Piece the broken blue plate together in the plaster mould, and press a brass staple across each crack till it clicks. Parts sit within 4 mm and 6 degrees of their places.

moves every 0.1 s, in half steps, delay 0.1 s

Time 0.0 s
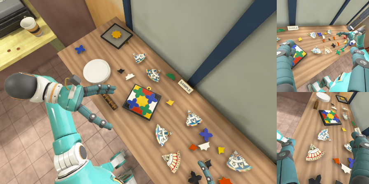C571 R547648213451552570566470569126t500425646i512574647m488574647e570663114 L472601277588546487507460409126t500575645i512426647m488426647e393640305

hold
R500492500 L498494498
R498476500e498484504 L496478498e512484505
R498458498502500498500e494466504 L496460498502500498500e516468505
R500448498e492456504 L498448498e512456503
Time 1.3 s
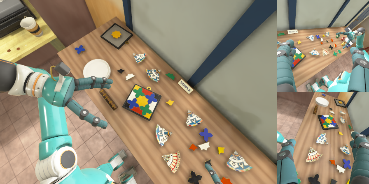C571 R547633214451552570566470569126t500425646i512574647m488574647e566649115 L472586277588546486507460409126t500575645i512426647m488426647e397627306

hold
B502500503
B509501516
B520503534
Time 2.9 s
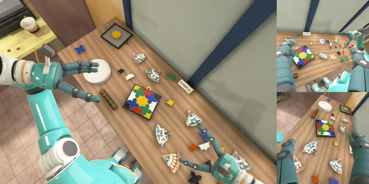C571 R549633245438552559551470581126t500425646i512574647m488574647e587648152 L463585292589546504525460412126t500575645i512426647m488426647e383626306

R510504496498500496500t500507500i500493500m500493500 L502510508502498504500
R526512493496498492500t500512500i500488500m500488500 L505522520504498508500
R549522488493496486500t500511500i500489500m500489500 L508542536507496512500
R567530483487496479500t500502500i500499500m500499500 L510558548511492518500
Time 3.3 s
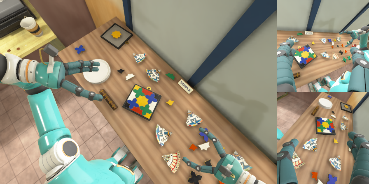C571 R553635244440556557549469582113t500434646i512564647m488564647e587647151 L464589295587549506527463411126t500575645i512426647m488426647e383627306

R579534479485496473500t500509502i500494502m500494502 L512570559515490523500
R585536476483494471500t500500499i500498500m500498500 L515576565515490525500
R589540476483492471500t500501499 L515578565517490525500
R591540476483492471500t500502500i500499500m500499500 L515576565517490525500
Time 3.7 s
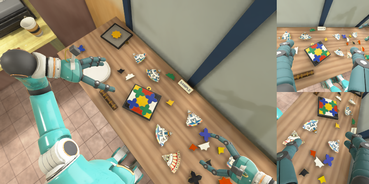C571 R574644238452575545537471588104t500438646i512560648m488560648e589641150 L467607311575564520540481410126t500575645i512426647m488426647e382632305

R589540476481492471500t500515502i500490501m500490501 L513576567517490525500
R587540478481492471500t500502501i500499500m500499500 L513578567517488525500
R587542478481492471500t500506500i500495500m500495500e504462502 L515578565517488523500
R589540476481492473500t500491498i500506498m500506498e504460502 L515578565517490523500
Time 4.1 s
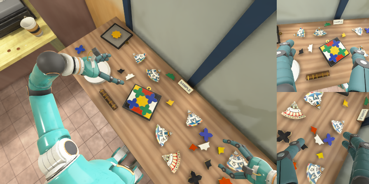C571 R591653233464587533527476593093t500445647i512555648m488555648e589637152 L470622324561572532548498413126t500575645i512426647m488426647e381633305

R589538476481492473500 L515578565517490523500
R587544478481492473500e503476516 L515578565517490523500
R587542480479490473500e501472518 L517576565517490523500
R587540478479490473500i500501500m500501500 L517576563517490523500
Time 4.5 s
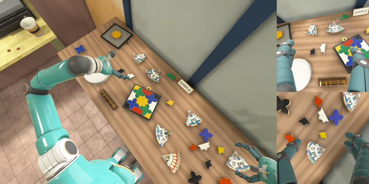C571 R612662227481597517516486598104t500438646i512560646m488560646e590630154 L473640339545577546553518417126t500575645i512426647m488426647e380631304

R581538479481492475500 L515572561517490521500
R573534481483492479500 L514562555515490519500
R553526486489494486500 L510544538511494513500
R532516493492496490500 L507528524508496506500
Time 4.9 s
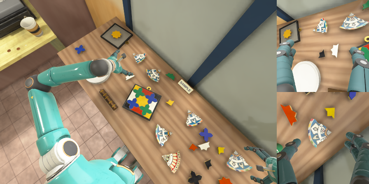C571 R629670222496600503508498600106t500438646i512561646m488561646e590627160 L475655353529577557555536425126t500575645i512426647m488426647e385626307

R514506497 L502514510504498504500
hold
hold
hold
R500514498 L502500500
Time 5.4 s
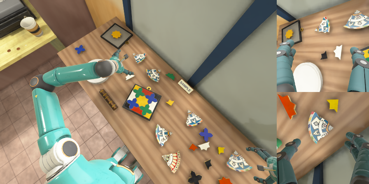C571 R632672221500600500507500600106t500438646i512561646m488561646e590627162 L476658355526576560555539426126t500575645i512426647m488426647e388629309

R498532496500502500500
R498554494
R498564492500502500500
R498556492500502500500
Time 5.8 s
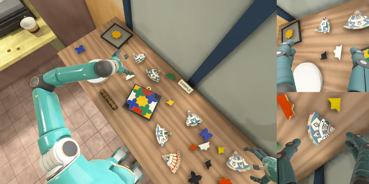C571 R632679221500600500508500600106t500438646i512561646m488561646e590631160 L476658355526576560555539426126t500575645i512426647m488426647e388629309

R498538494
R500520498
R500506500500502500500
R500500500
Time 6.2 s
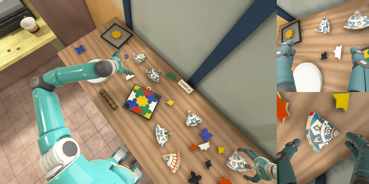C571 R631688219500600500509500600106t500438646i512561646m488561646e589635158 L476658355526576560555539426126t500575645i512426647m488426647e388629309

hold
hold
R502508500500498500500
R502520500498498500500
R502532500496498500500
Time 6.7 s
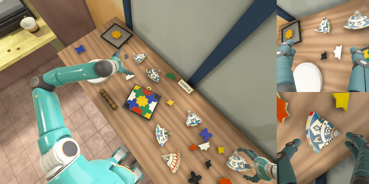C571 R632688219500600500509500600106t500438646i512561646m488561646e589635158 L476658355526576560555539426126t500575645i512426647m488426647e388629309

R502536500
R502536498
R500532498
R500522500
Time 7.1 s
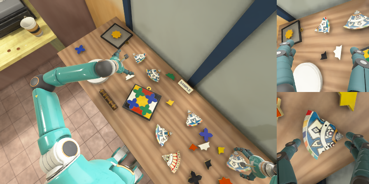C571 R632696219500600498508502600106t500438646i512561646m488561646e589639159 L476658355526576560555539426126t500575645i512426647m488426647e388629309

R500514500
hold
hold
Rt500505500i500495500m500495500 L500500500
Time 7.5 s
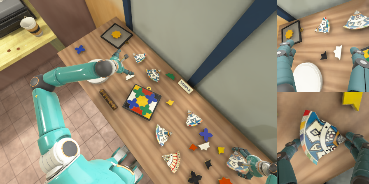C571 R632699219500600499508501600106t500438646i512561646m488561646e588640159 L476658355526576560555539426126t500575645i512426647m488426647e388629309

Rt500513500i500487500m500487500
hold
Ri500487500m500487500
Rt500495500i500498500m500499500
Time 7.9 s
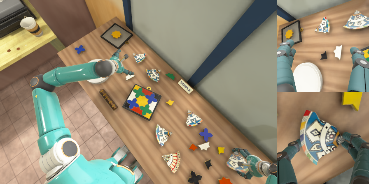C571 R632699219500600499508501600089t500447645i512553646m488552646e588640159 L476658355526576560555539426126t500575645i512426647m488426647e388629309

Rt500498501i500496501m500497501
Rt500501501
Rt500506501i500493501m500493501
Rt500506500
Rt500505500i500493500m500493500
R500504498
R500504498496500500500
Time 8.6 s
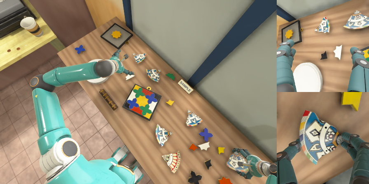C571 R632699219500600499508501600089t500445646i512551647m488550647e588640159 L476658355526576560555539426126t500575645i512426647m488426647e388629309

R500500500486500501500
R500496502476500503500
R500490504470500503500
R500482504472500503500
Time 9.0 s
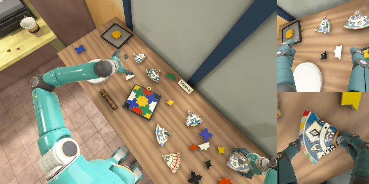C571 R632697220499599486508514599089t500445646i512551646m488550646e587638169 L476658355526576560555539426126t500575645i512426647m488426647e388629309

R498462500490500502500
R492442500510496498500e511470466
R468440507516488499500
R439454523514478503500
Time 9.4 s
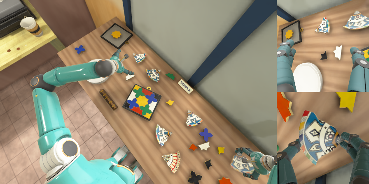C571 R631688220499599486506514599088t500444646i512550646m488550646e588634169 L476657355526576560555539426126t500575645i512426647m488426647e388629309

R420472537510470502500
R410482542508466502500
R404488542506466504500
R402488544504466504500
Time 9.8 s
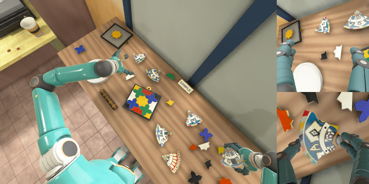C571 R610682229500600494479506598088t500444646i512550646m488549646e589634162 L476658355526576560555539426126t500575645i512426647m488426647e388629309

R404490544504466502500
R406488546504464502500e497490524
R406488544504464502500e499476528
R408488544504466502500
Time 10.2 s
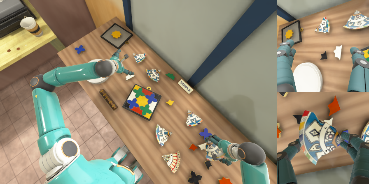C571 R591680238500600497456503590088t500444646i512550646m488549646e588634166 L476658355526576560555539426126t500575645i512426647m488426647e388629309

R412492540504468502500
R420488537504472502500
R443492526502480500500
R465496517502486500500
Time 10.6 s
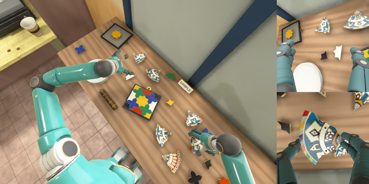C571 R572678247500600499437501578088t500444646i512550646m488549646e587633174 L476658355526576560555539426126t500575645i512426647m488426647e388629309

R486498507
hold
hold
R500500500
hold
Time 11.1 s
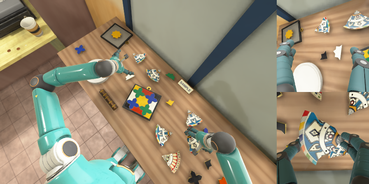C571 R570677248500600500434500575088t500444646i512550646m488549646e586633177 L476658355526576560555539426126t500575645i512426647m488426647e388629309

B500502500
B500504500
B501507501
B501511501
B502514501
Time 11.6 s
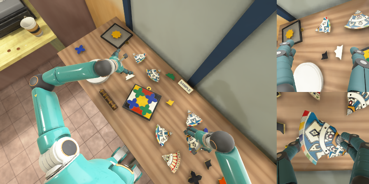C571 R568677249500600500434500575088t500444646i512550646m488549646e585633178 L475657356526576560555539426126t500575645i512426647m488426647e387629310

B502517502
B502520502
B503522502
B503525502
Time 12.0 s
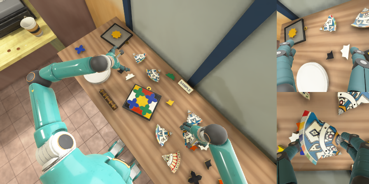C571 R564677256500600500433500574088t500444646i512550646m488549646e580633185 L469658362526576560555539426126t500575645i512426647m488426647e381629316

B503527503
B504529503
B504531503
B504533503
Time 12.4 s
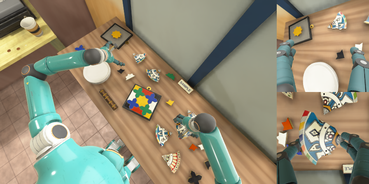C571 R555677268500600500433500574088t500444646i512550646m488549646e571633198 L459657373525576560556539427126t500575645i512426647m488426647e371629327

B504534504
B504535504
B504537504
B505538504
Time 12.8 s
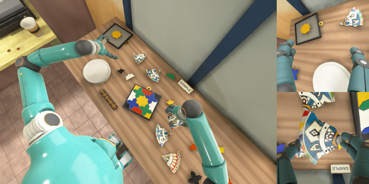C571 R545677279500600500432500573088t500444646i512550646m488549646e564633208 L449658384525576560557539427126t500575645i512426647m488426647e362629336

B505538504
B505538503
B504539503
B504539504
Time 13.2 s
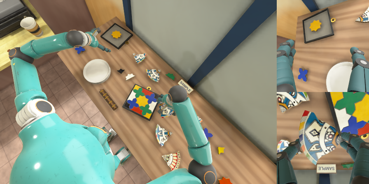C571 R534677294500600500431500572088t500444646i512550646m488549646e553633223 L436658397524576560557539428126t500575645i512426647m488426647e350629348

B504538504
B505537504
B505536504
B504535504
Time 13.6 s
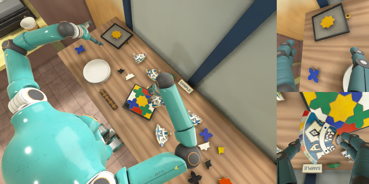C571 R522677308500600500430500572088t500444646i512550646m488549646e542633238 L423658411523576561558539429126t500575645i512426647m488426647e337629360

B504533503
B504531503
B504530503
B503528503
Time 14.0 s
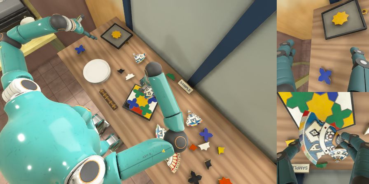C571 R511677321500600500429500571088t500444646i512550646m488549646e532633251 L411658422523576561559539429126t500575645i512426647m488426647e326629371

B503526502
B503523502
B502520502
B502518502
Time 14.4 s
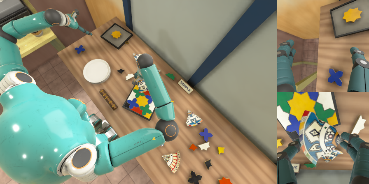C571 R503677331500600500429500570088t500444646i512550646m488549646e524633261 L402658431522576561560539430126t500575645i512426647m488426647e318629379

B502515502
B502512501
B501509501
B500506501
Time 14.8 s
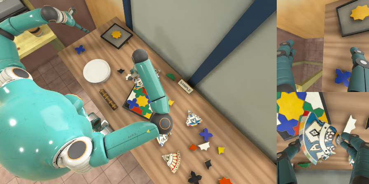C571 R498677337500600500428500570088t500444646i512550646m488549646e520633267 L397658436522576561560539430126t500575645i512426647m488426647e313629384

hold
hold
hold
hold
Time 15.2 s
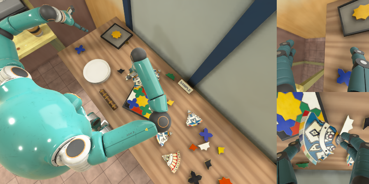C571 R497677338500600500428500570088t500444646i512550646m488549646e519633268 L395658437522576561560539430126t500575645i512426647m488426647e311629385

hold
R488500505500496500500
R474502511500490500500
R449506520500482500500e489484530
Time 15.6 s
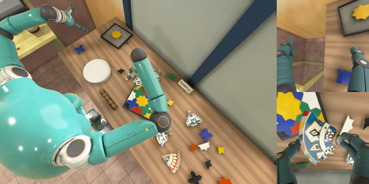C571 R496677338500600500428500569088t500444646i512550646m488549646e518633268 L396658437522576561560539430126t500575645i512426647m488426647e311629385

R429508527500474500500e482482543
R415508532500470500500e474498555
R406512536500468500500e465508563
R404512538502466500500
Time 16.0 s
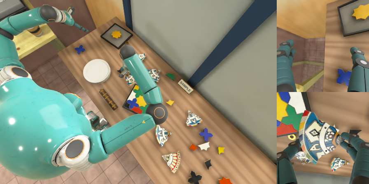C571 R481679344500600500416500555088t500444646i512550646m488549646e514632278 L395658437522576561560539430126t500575645i512426647m488426647e311629385

R404510538502466500500
R404512538500466500500
R404510538500466498500
R406510538502466500500
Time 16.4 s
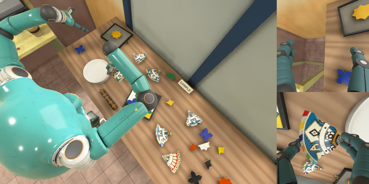C571 R457682353500600500404500528088t500444646i512550646m488549646e500634296 L396658437522576561560539430126t500575645i512426647m488426647e311629385

R406512536502466500500
R413512532500468500500
R423512531500472500500
R451518520502482500500
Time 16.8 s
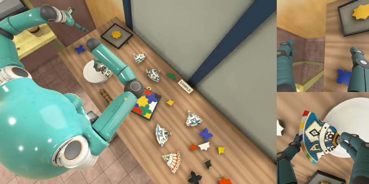C571 R437685361500600500400500503088t500444646i512550646m488549646e486634307 L395658437522576561560539430126t500575645i512426647m488426647e311629385

R480520507
R496512502
R502504500500500500500
hold
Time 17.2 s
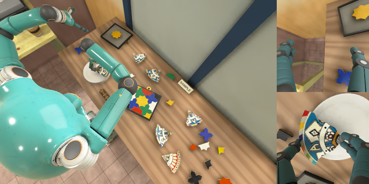C571 R433688363500600501400500497088t500444646i512550646m488549646e484636308 L396658437522576561560539430126t500575645i512426647m488426647e311629385

R500500500
R500500500
R504506500
R508514500
R508518502
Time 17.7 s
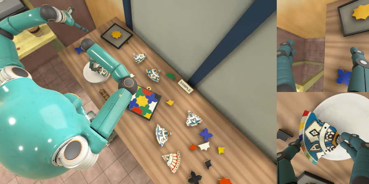C571 R433689363501600501400501497088t500444646i512550646m488549646e484636308 L395658437522576561560539430126t500575645i512426647m488426647e311629385

R508520502498500500500
R504518500
R500512500
R500506500
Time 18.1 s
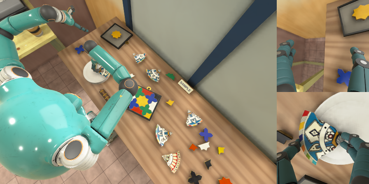C571 R435693363501600500400501497088t500444646i512550646m488549646e484638307 L396658437522576561560539430126t500575645i512426647m488426647e311629385

hold
hold
Rt500497500i500499500m500505500
Ri500499500
